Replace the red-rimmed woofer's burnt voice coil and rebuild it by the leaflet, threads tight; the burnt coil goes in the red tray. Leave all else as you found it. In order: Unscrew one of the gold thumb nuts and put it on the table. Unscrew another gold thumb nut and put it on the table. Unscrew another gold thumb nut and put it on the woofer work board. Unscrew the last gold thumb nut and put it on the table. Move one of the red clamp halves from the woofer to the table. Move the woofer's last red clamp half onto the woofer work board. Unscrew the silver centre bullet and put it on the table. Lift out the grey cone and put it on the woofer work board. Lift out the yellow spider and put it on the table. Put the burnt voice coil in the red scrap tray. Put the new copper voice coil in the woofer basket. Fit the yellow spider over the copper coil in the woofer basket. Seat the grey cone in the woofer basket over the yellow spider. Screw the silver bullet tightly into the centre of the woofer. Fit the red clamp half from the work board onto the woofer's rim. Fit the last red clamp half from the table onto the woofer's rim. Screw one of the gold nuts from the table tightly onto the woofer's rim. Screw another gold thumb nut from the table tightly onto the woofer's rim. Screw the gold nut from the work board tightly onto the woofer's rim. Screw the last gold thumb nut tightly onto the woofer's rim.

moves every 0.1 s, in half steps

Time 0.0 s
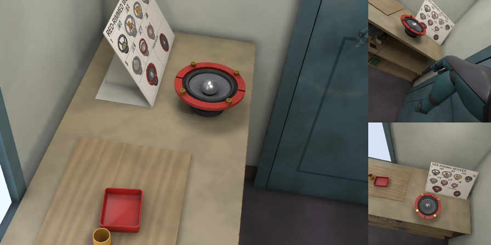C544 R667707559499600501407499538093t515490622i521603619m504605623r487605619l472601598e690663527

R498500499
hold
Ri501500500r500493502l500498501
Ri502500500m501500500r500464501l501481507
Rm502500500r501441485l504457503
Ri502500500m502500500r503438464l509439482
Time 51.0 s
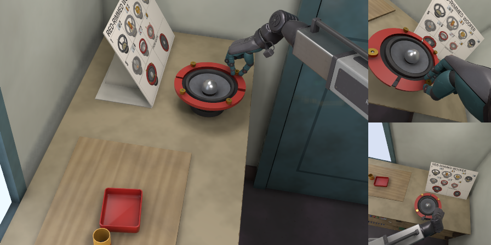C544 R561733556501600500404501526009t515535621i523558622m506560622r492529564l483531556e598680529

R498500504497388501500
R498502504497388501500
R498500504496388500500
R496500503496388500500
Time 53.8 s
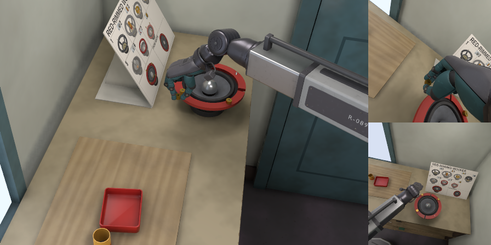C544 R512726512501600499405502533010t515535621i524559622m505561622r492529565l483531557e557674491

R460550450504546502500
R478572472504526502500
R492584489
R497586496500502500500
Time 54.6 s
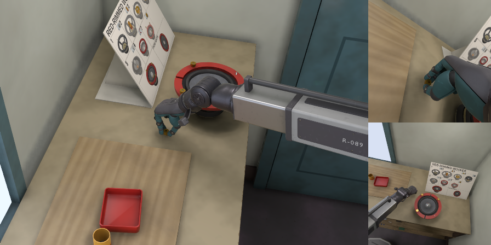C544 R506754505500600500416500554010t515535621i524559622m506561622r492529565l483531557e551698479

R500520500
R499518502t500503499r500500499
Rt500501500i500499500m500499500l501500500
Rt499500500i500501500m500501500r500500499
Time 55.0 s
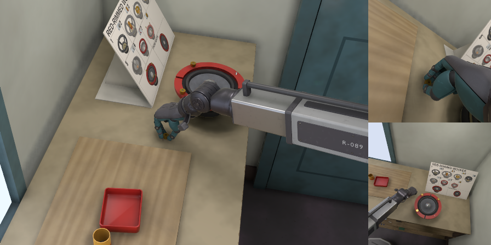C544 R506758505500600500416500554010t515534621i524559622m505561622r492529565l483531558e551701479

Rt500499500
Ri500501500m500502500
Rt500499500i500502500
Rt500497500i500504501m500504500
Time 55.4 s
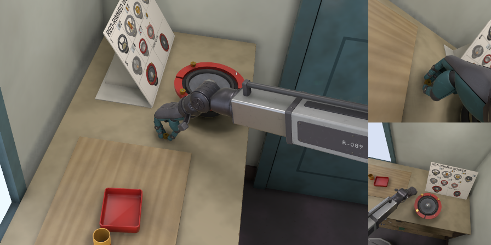C544 R506758505500600500416500554013t515533621i524561622m505563623r492529565l483531557e551701479

Rt500496500i500504500
Rt500496500i500504500m500503500r500500503l500500502
Rt500497500m500502500l500500505
Ri500502500m501502500r499501510l500501510
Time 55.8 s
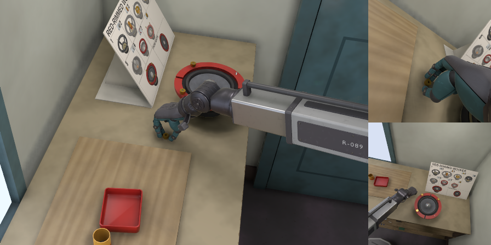C544 R506758505500600500416500554021t515529621i524565622m506566623r492529567l483530559e551701479

Ri500502501
Rl500501505
Rr500501503l500501502
Rr500501502l500501502
R500498500l500501502
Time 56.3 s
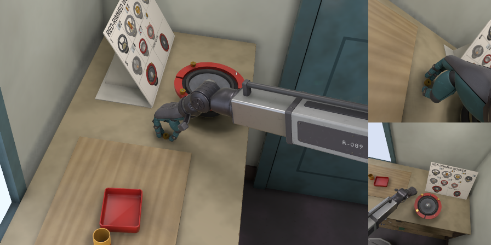C544 R506758505500600500416500554024t515528621i524567623m506568623r491531577l482532567e551701479

R499476502l500501504
R499448502t500499500l500501502
R499426502l500500502
R500414500
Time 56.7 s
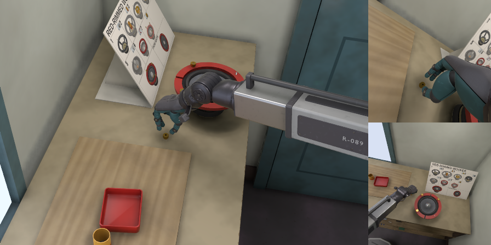C544 R506748505500600500416500554025t515528621i524567623m506568623r491531578l482532570e551692479

R500408500500502500500
R500410504500508500500
R504426515500534500500
R508448526500564500500
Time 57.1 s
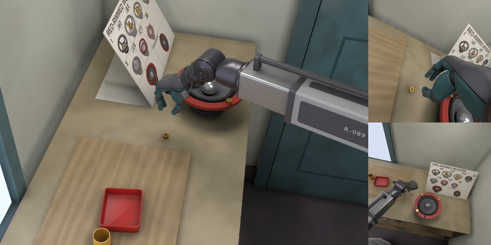C544 R506729506500600500422500563025t515527621i524567623m506568623r491531578l482532570e551676477

R509474531500580500500
R509492533501586498500
R512500535501590498500
R512502535503588499500
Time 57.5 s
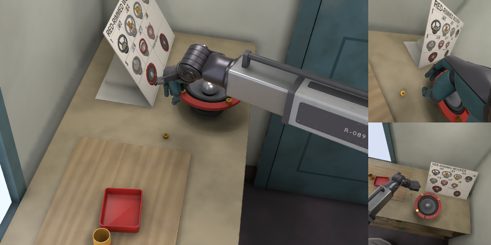C544 R509725512500600499474501596025t515527621i524567623m507568623r491531578l482532570e541673474

R512502535503588499500
R511502532502588496500
R511502532502588496500
R513502533501588498500
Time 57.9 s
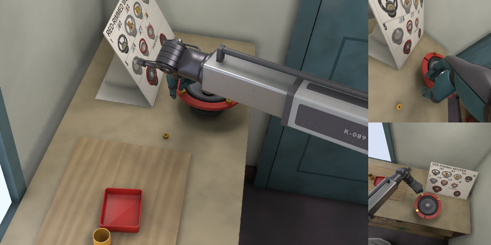C544 R512725519499600500539501592025t515527621i524567623m507568623r491531578l482532570e526673480

R513502533501588498500
R513502533501588498500
R513504533499586497500
R514508531499582497500
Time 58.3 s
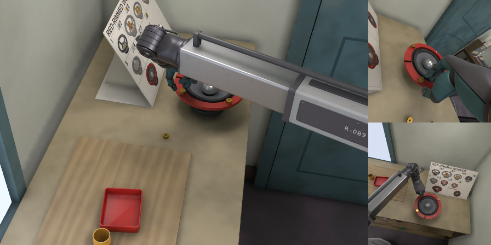C544 R515725526499600500587500549025t515527621i524567623m507568623r491531578l482532570e514674495

R511514523499560497500
R506520514498538499500
R503516508500518500500
hold
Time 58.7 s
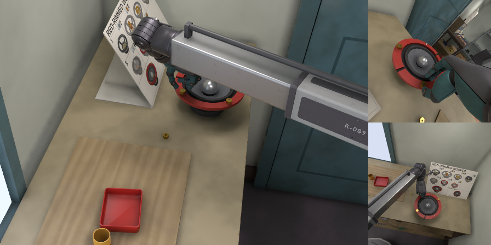C544 R516728529500600500598500520025t515527621i524567623m507568623r491531578l482532570e510676505

hold
hold
R499510502498498499500i499499500
R497520501500494500500t501506499i499496499m500497499r500500498l501500500
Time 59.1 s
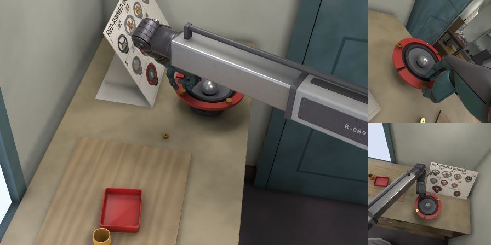C544 R517730530500600500598500520025t515528621i524567623m507568623r491531578l482532570e510677506

R497522501t500500501i500499500m500499500r500500499l500500501
R500518500t501504500i500498500m500498500
R499512502t500498501i500502501m500501501
R499504502i500501500
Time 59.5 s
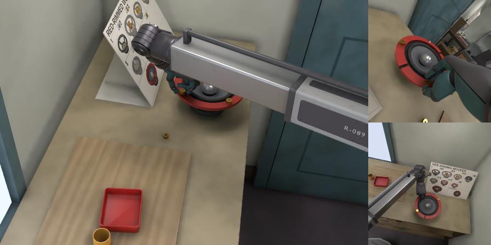C544 R516733530500600500598500522021t515530622i524566623m507566623r491531578l482532570e510681505

hold
Rt500502500i500496499m500498500
Rt500505500i500494499m500495500
R500500500i500496500m500495500
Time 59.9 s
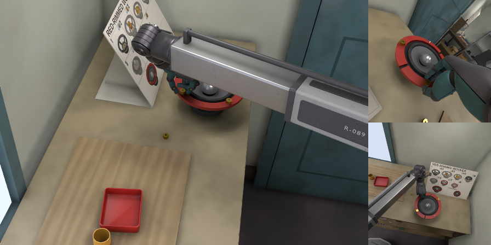C544 R516733530500600500598500522016t515532622i524562622m507564623r491531578l482532570e510681505

Rt500505500i500498500m500495500
Ri500498500m500496500
Rt500503499i500501500m500498499
Rt501508497i499498500m499495498r500499497l501500498
Rt501510496i499497499m499494497r500499496l502499496
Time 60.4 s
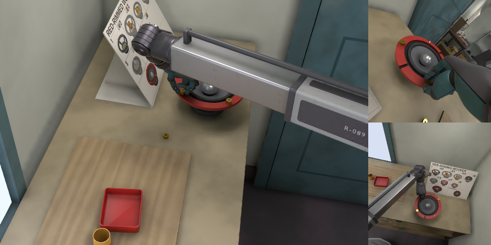C544 R516733530500600500598500522011t515535622i523561623m506561623r491531577l482532569e510681505

R500500500498492499500i499496499r500499496
R500500500498454499500t501511496i499495499m500493497r500499496l502500496
R500500500500414500500t501512495i499494499r500499496l502500496
R502500501500394500500t500513494m500492496r500499496
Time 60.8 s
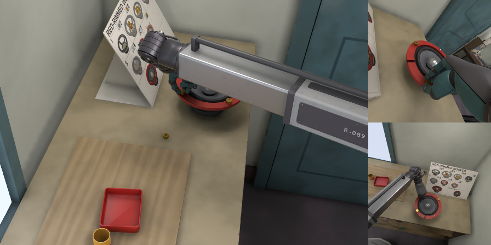C544 R516733529500600499579500562009t516536621i523560622m506560623r492530573l483531564e515681498

R502500501500398500500t500515493i499493498r500499496l501499496
R500500500502436501500t500518492i499493498m500491496r500499496l500499496
Rt500519492i499492498r500499496
Rt500520492i499491498m500491497r500499496l500500498
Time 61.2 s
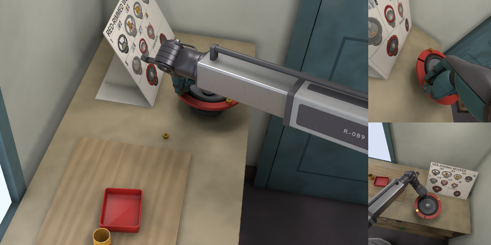C544 R516733529501600500550500587008t516536621i523560622m506560622r492529569l483530559e526681489

Rt500517493i499493498m500492497r500500496l501501498
R499500502500492500500t501519492i499492498m500490496r500500496
R501500503497454501500t500513495i499496499m500494497r500500496l500501498
R501500503497412501500t500511496i499497499m500494498
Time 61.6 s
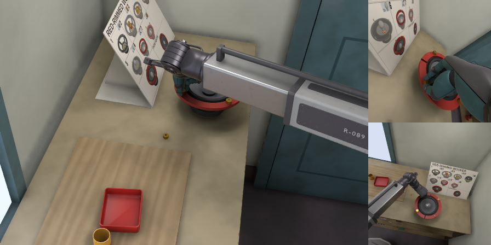C544 R516733529500600499528501596009t515535621i523559622m506560622r492528565l483531556e530680488

R502500501500394500500t500512496r500500497
R500502500499390502500t500514495
R500502500499392502500t500516494i499495499m499493497l501500501
R502502501499394502500
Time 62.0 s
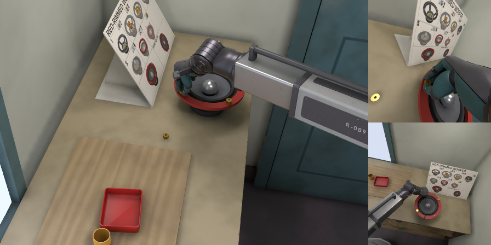C544 R517733529501600500449501586009t515536621i523560622m506560623r492528564l483531556e550680490

R501502503499392502500t501514494
R499502502497394501500
R499502502496392503500
R499502502496388503500t501515493i499493498m500492496
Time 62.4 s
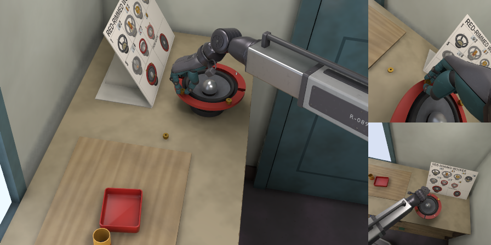C544 R517733530501600501403501523008t515536621i523559622m505560623r492528564l483531556e560680505

R499502502496390503500t501517493m500491496
R497502501497388501500t501518493i499492498m500490496
R497500501496388500500t501519492
R496500503496390500500
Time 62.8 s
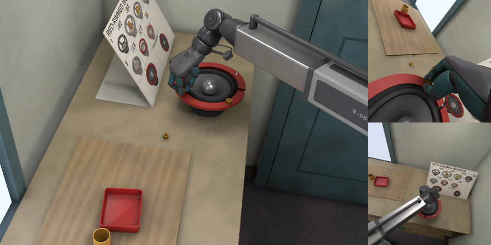C544 R517733530500600501417501444008t515536621i523558622m506559622r492528564l483531556e555680526

R496502503496388500500t501518492m500491496
R497500501496390498500t501515494i499495499m500493497
R497500501496426498500t500506498i500498500m500497499r500500499
R496500500496470498500t500499500i500501500m500501500r499500500l500500499
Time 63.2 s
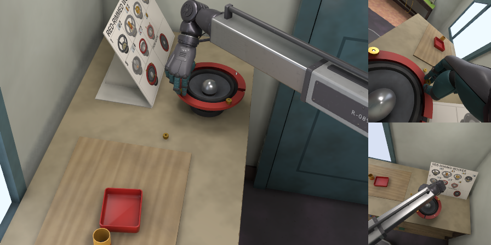C544 R517733530499600500467500406009t515535621i524559622m506560623r492528564l483531556e539681538

Rr499500500l499500500
Rt499500500m500501500r500500499l500500501
Rt499500500i500501500m500501500r501500500l500500501
Rt499498500i500502501m500503500l501500500
Rt499495500i500507501m500506500r500500503l500500502
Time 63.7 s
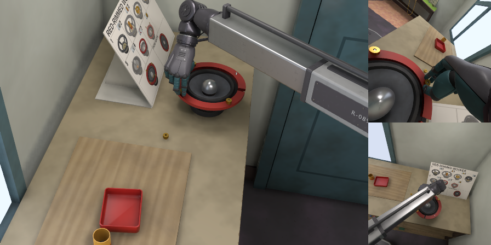C544 R517733530500600500468499405013t515533622i524561623m506561623r492528564l483531556e538681538

Rt500494499i500507500m500505500r500499505l500500508
R500500500t500497500i500504500r499502509l500499508
Rm501501500r499502507l500500506
Rr499501504l500500505
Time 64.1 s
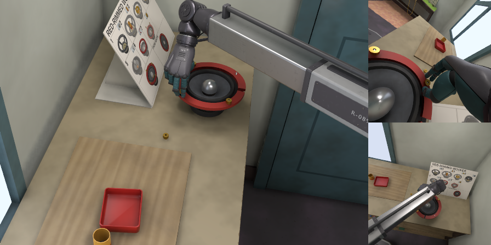C544 R517733530500600499468499405023t515528621i524567623m506566623r492529571l483530563e538681538

Rr500501503l500500504
Rr500501503l500500504
hold
Rr500501502l500501502
Rl500501502
R500500500500504500500
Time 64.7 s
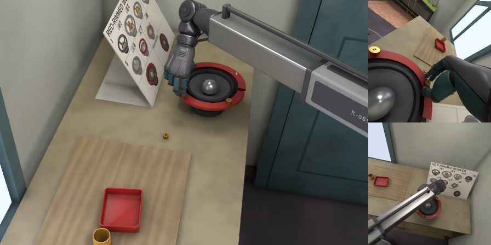C544 R517733530500600499468499405023t515528622i524566623m507566623r492531578l482531569e538681538

R500500500501538498500l500501502
R500500500503580499500
R501500498502604501500
R501500498502610501500l500501501
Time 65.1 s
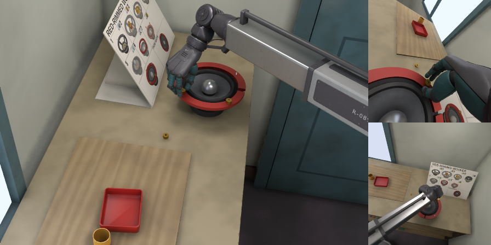C544 R517733530501600500420501440023t515528622i524566623m507566623r492531578l482532570e549680532

R501500498502612501500
R499500497502612501500
R499500497504612502500
R500500500504610502500
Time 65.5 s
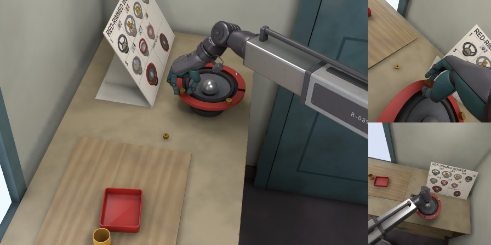C544 R517733530501600499402501519023t515528622i524566623m507568623r492531578l482532570e560680512

R500500500504608500500
R498500499504608500500
R499498502504606500500m498493498
R503498504504608500500m497490498
